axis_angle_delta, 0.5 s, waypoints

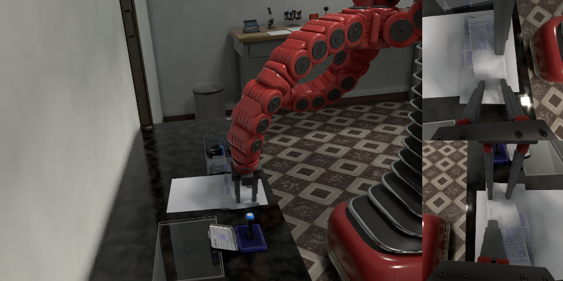R 583 56 496, 10 57 -82, 98 -18 0, 0. L 609 134 496, -1 -34 -94, -100 4 0, 36. Camera 726 1095 1075, -3 -93 -37, -99 7 -9

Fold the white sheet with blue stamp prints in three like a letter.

right position: 0.0 0.0 -0.3; rotation: -0.76 0.54 0.36 0.3
left position: 0.1 0.0 -0.4; rotation: 0.89 -0.35 0.28 0.2; gripper: 3.6
